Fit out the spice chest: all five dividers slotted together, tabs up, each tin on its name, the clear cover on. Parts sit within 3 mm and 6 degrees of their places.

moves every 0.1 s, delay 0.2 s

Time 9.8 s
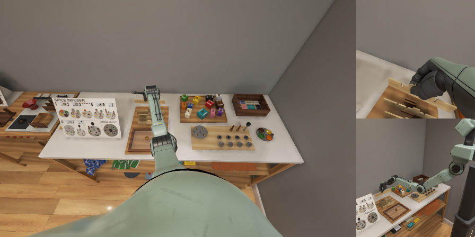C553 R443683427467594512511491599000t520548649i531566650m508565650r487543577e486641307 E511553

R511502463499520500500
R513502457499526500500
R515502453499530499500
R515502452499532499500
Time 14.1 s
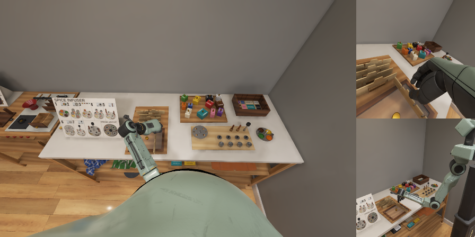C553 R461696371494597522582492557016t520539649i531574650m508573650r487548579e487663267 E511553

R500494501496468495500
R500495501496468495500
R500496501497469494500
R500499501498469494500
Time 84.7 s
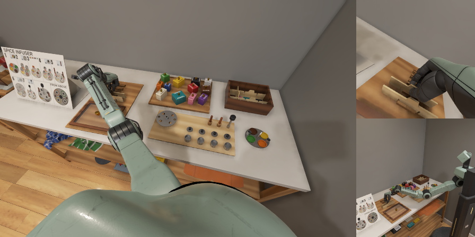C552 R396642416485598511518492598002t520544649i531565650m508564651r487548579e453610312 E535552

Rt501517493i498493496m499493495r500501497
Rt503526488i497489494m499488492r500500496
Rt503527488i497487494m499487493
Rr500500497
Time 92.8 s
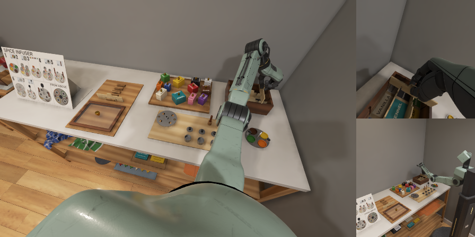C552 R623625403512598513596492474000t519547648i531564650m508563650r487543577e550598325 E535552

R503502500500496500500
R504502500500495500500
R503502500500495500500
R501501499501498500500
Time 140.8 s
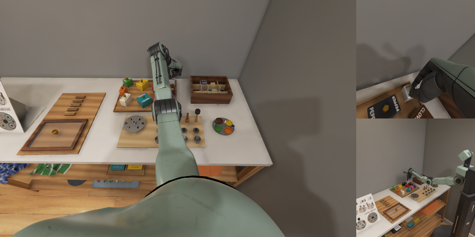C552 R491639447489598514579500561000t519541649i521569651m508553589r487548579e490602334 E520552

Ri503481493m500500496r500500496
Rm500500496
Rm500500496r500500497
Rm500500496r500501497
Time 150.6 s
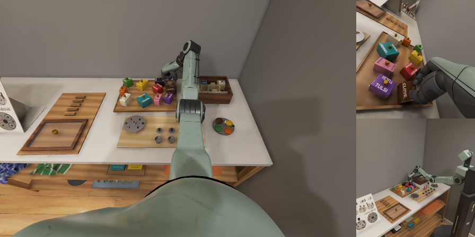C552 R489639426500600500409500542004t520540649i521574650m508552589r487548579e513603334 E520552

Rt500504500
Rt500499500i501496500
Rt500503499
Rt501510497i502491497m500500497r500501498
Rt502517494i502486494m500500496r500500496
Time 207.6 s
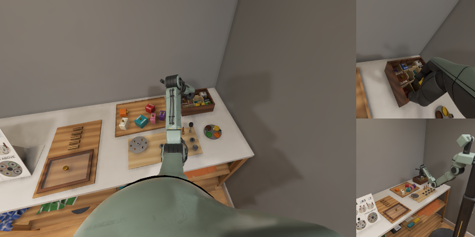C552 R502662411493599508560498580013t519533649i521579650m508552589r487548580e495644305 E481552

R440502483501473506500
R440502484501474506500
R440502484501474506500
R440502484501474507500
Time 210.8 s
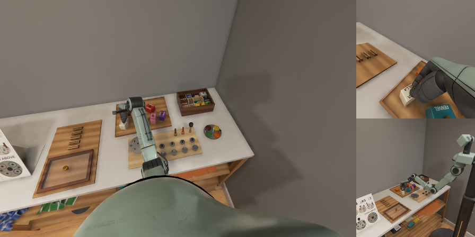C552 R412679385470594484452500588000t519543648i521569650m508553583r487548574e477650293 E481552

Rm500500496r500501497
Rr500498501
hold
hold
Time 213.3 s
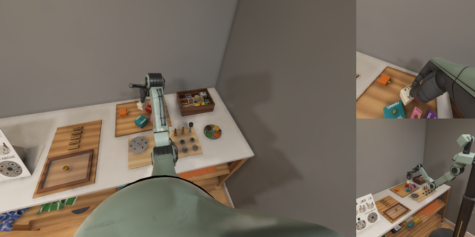C552 R452650406465594496491501600000t519543648i522569650m508553579r487545575e489643306 E481552

R554500528501519499500
R553500528501520499500
R553501527501520499500
R553501527500520499500
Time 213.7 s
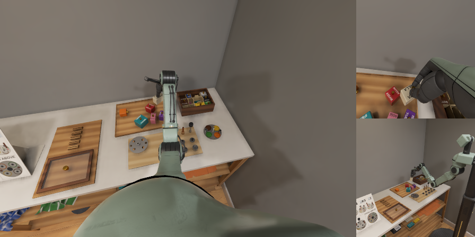C552 R476650419466594506520501598000t519543648i522569650m508553579r487545575e495640310 E481552

R552500528500519499500
R552500528501518499500
R553501527501518499500
R553501527501517499500
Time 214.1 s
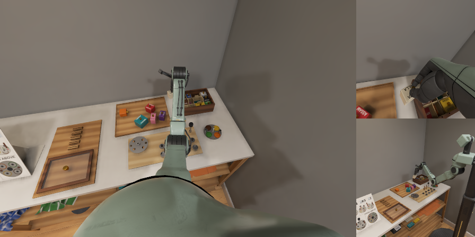C552 R503651433470594516550501587000t519543648i522569650m508553579r487545575e502633316 E481552

R552500528501516499500
R551500528501514499500
R546502525501512499500
R540504521501510499500
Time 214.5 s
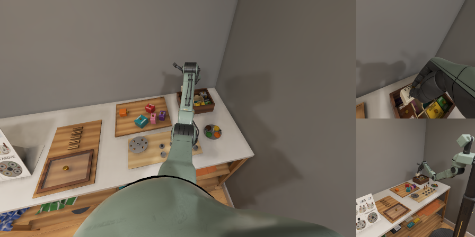C552 R526651445474594522568501573000t519543648i522569650m508553579r487545575e509622324 E481552

R529510516501507499500
R516517509
R506516504500502500500
hold
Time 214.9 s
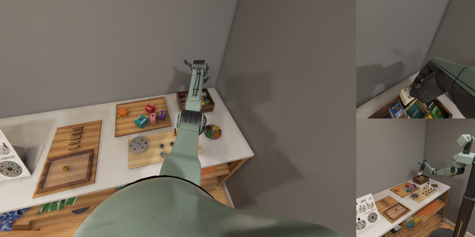C552 R537656451477594525574501567000t519543648i522569650m508553579r487545575e514611329 E481552

R499500500501500499500
hold
hold
R500500501
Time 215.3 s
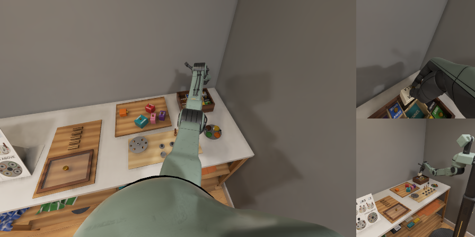C552 R537658451477594525574500567000t519543648i522569650m508553579r487545575e514612329 E481552

R501501501497495502500
R502500501494491504500
R503501500496493504500
R501504499
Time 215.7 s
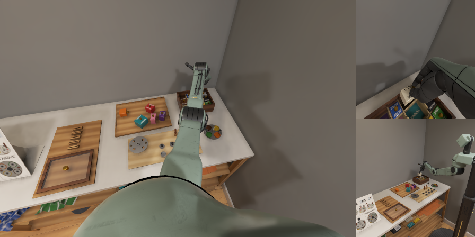C552 R538658452473594519570505572000t519543648i522569650m508553579r487545575e517605332 E481552

R499508499
R499509501
R500511503
R500512503
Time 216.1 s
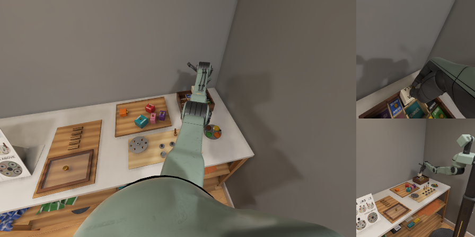C552 R538661452471594517568507573000t519543648i522569650m508553579r487545575e518603332 E481552

R500513502
R500516499
R499517499501501499500
R499519498502501498500
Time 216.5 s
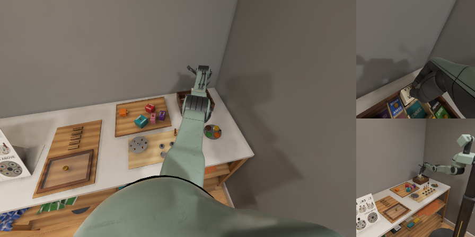C552 R538669452471594518568507573000t519543648i522569650m508553579r487545575e518597334 E481552

R499518499503501498500
R500519499503501497500e497499502
R499512500502501497500e497497503
R499507500502501498500e497509499
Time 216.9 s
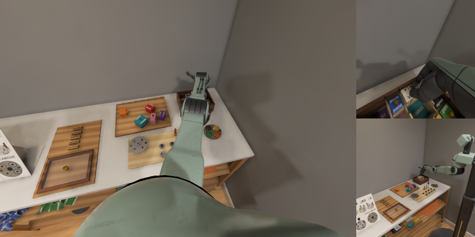C552 R538677452474594521569503572000t519543648i522569650m508553579r487545575e517599334 E481552

Re498510498
R500501500
hold
hold
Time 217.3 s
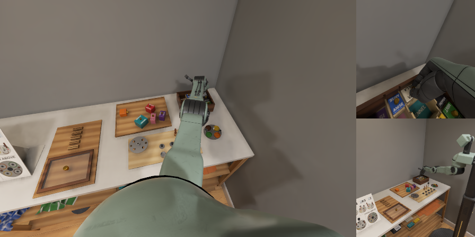C552 R537679452476594523570500572000t519543648i522569650m508553579r487545575e516602333 E481552

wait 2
R501499500
hold
R501499500
hold
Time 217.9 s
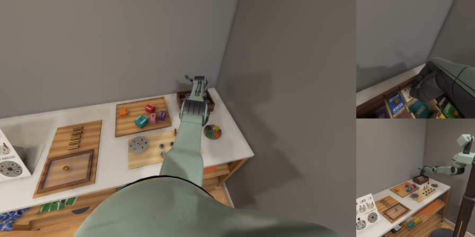C552 R538679452476594523570500572000t519543648i522569650m508553579r487545575e517602333 E481552

hold
R500500500t501513496i502487495r500499501
Rt501505499i501495499
R500499500t500499500i500501500r500501500
R500497501r500501499
R500494501t500499500
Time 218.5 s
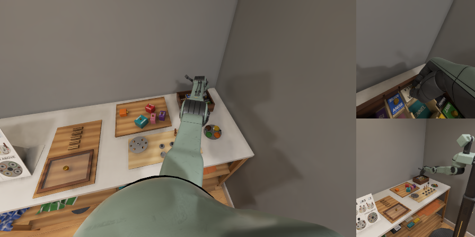C552 R538678452476594523570500572001t519541649i522570651m508553579r487545576e517602333 E481552

R500491500i500501500
R500484499t500497500i499504500m500500502r500501501
R499476499500499500500t500494500i499507500m500498504r500502503
R493475496499497500500t500493500i499508500m500497505r500503504
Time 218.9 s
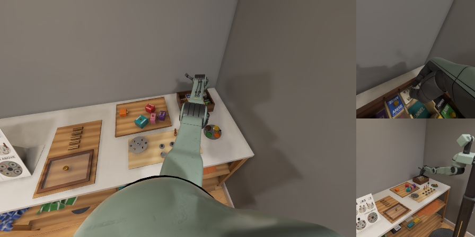C552 R538674452476594523570500572002t519540649i521571650m508553579r487545575e516607331 E481552

R486479491499495500500m500498505
R482482489499493499500m500500503
R478486486499491499500m500500503
R469493480499489499500m500501502
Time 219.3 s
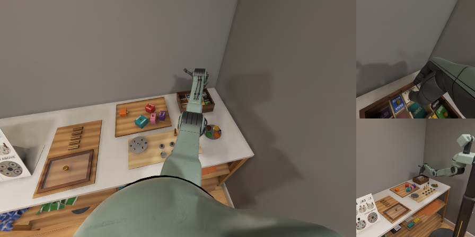C552 R533664449475595521565500576011t519534649i521579650m508550585r487548579e514616327 E481552

R460500475499486499500m500501502
R454502472498483499500m500501502
R451502471498481499500m500501502
R450503470499479498500m500501502
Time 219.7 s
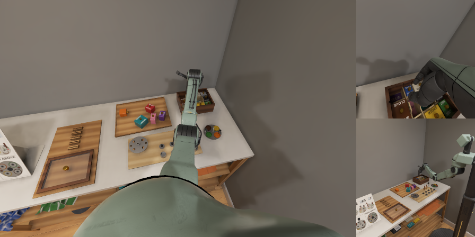C552 R514662437474596513545500589012t519534649i521579650m508551588r487548579e509629319 E481552

R450503469499477498500
R449502469498476498500
R450502470498477498500
R449502469499477498500
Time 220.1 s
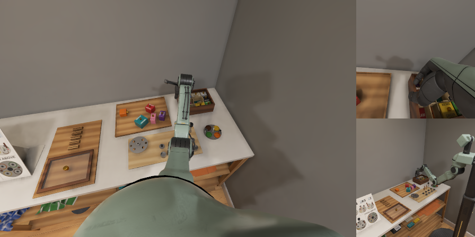C552 R494663424475597505517499599013t519533649i521579650m508552590r487548579e502639311 E481552

R449502469500477498500
R449502469500478498500
R449502469499479498500
R449502469499480498500
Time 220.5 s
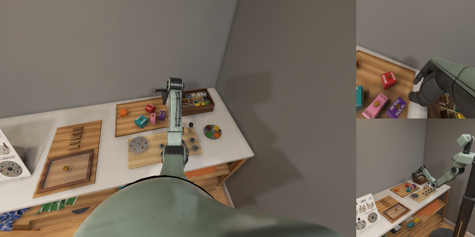C552 R472664410479598497483499599013t519533649i521579650m508552590r487548579e496645305 E481552

R450503470500482499500
R454508472500485499500
R460514476500488499500
R475519485500492500500
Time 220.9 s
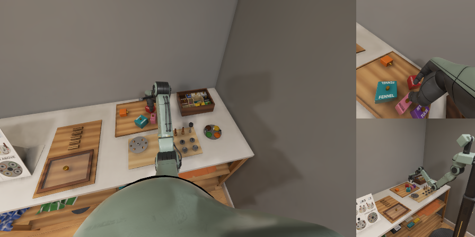C552 R451665397484598493457500590013t519533649i521579650m508552590r487548579e489648299 E481552

R490522494500496500500
R498515499
hold
hold
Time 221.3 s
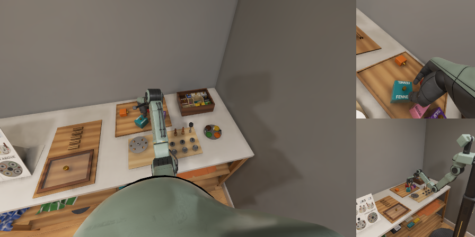C552 R444673392486599492450500587013t519533649i521579650m508552590r487548579e487651295 E481552

hold
R494506497499499501500t500504500i500496500
R488511494499498501500t500505500i500494500
R488512494i500494500
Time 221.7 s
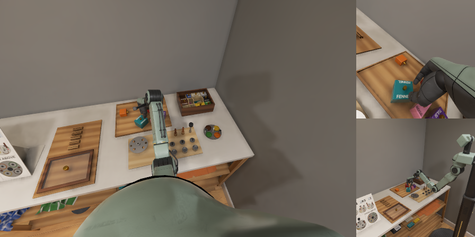C552 R443674392485598491450500587012t519534649i521578650m508552590r487548579e486651295 E481552

R492509496t501505500i501494500
R496507497t500504500i501494500
R499504499t500504500i501494500
R501502500t500504500i500497500
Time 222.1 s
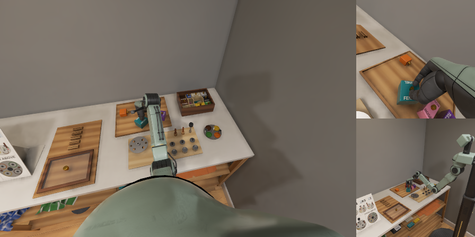C552 R440678390485598491449500586002t520540649i521571651m508552590r487548579e486652293 E481552

Rt501504499i501495498m500500499
Rt501510497i502488496m500500497r500501498
R500501500t501516494i503482493m500499496r500500496
Rt501517494i503482493m500500496
Rt501518494i503481493m500500496r500500496
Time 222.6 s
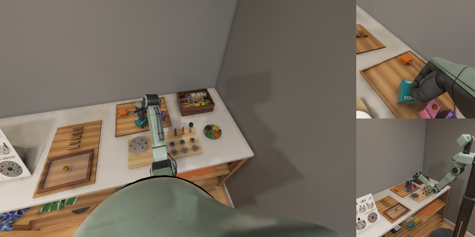C552 R440679390485598491449500586000t520542649i522569651m508552588r487548578e486652293 E481552

Rt502517494m500500496r500500497
Rm500500496r500500497
Rm500500496r500501497
hold
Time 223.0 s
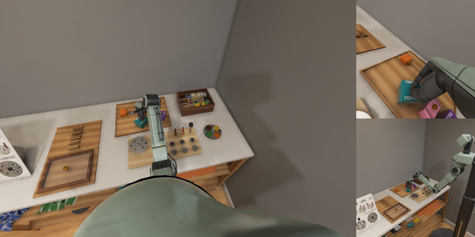C552 R440679390485598491449500586000t519543648i522568650m508552583r487548573e486652293 E481552

Rm500500496r500501497
hold
R500501500m500501497r499501498
hold
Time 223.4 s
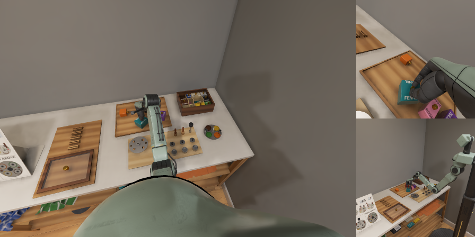C552 R440679390485598491449500586000t519543648i522568650m508552578r487549570e486652293 E481552

Rm500502499r500502499
hold
hold
Rr499499503
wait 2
Rr500498501
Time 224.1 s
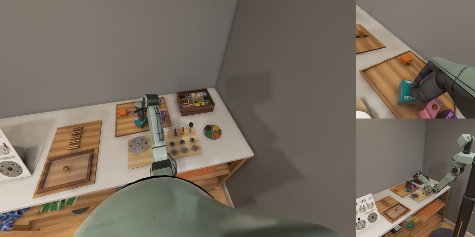C552 R440679390485598491449500586000t519543648i522568650m508554576r486551570e486652293 E481552

hold
Rr501498501
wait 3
R500487500
R500472500
R499456500
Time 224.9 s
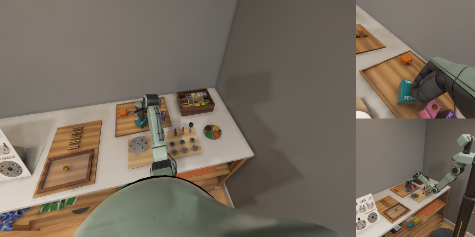C552 R440679390485598490449500586000t519543648i522568650m508554576r487548572e485652293 E481552

R501448501
R511448506500503500500
R523455511500506500500
R537474518499508500500
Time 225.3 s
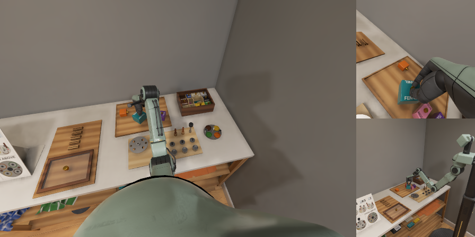C552 R442657391485598492451500587000t519542648i522568650m508554576r487548572e485647301 E481552

R549492523499510500500
R554500525500512500500
R554500526500513500500
R553500525500513500500
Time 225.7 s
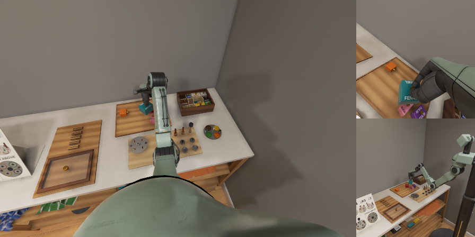C552 R461650400483598493465500594000t519542648i522568650m508554576r487548572e492643306 E481552

R553501525501514499500
R553501525501515499500
R553501525501516500500
R553500526501516500500
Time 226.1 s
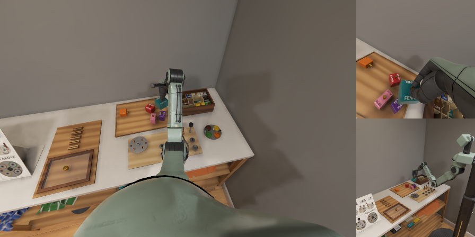C552 R482651410482598496482500598000t519542648i522568650m508554576r487548572e501639310 E481552

R553501525500515499500
R553500525500514499500
R552500525501514499500
R553500526501513499500
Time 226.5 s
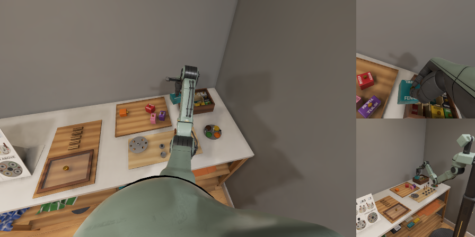C552 R506651421481598500506501600000t519542648i522568650m508554576r487548572e509633316 E481552

R552501525501512499500
R550503524501510499500
R544507521501508499500
R529513514501505499500
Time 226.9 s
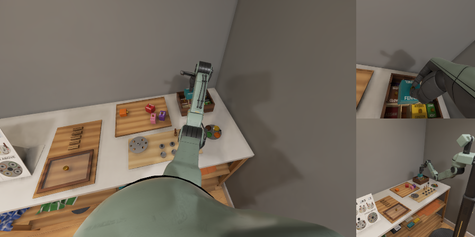C552 R532652434482598503525501597000t519542648i522568650m508554576r487548572e519622322 E481552

R513518507501503499500
R503513503
hold
hold
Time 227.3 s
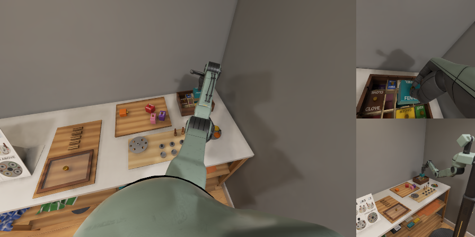C552 R540658438482598504530501595000t519542648i522568650m508554576r487548572e522618324 E481552

hold
R500500500500496501500
R501501501499493501500
R502503501499495501500
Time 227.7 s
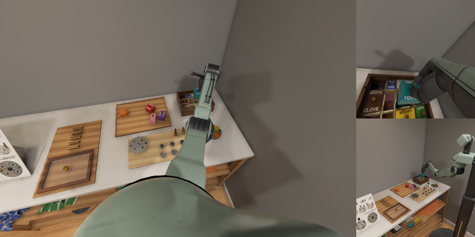C552 R540658438483598505530500595000t519542648i522568650m508554576r487548572e522618324 E481552

R500505501
R499507500
R499509500
R500511499
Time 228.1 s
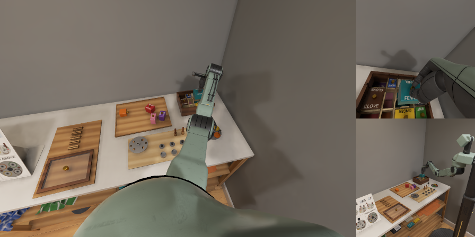C552 R541660439481598503524502597000t519542648i522568650m508554576r487548572e523615325 E481552

R500512499
R500514500
R500516500
R500517500
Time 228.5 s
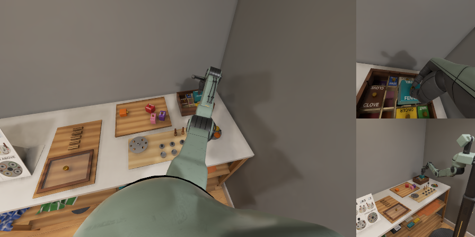C552 R541667438481598503524502597000t519542648i522568650m508554576r487548572e523616324 E481552

R500518500
R500519500
R500517500
R500512500
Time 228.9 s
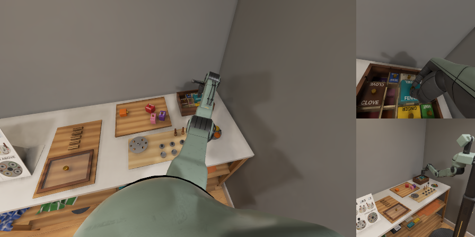C552 R541675438481598503524502597000t519542648i522568650m508554576r487548572e523617324 E481552

R500507500
hold
hold
hold
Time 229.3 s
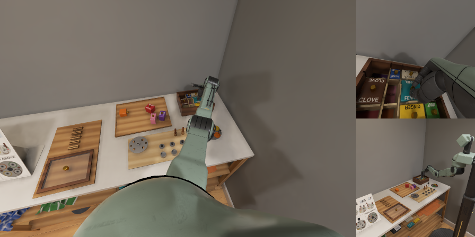C552 R541679439481598503524502597000t519542648i522568650m508554576r487548572e523616324 E481552

R499501500t502513496i503486495r500499501
Rt501504499i501495499
R500499500t500499500i500501500r500501500
R500497500r500501499
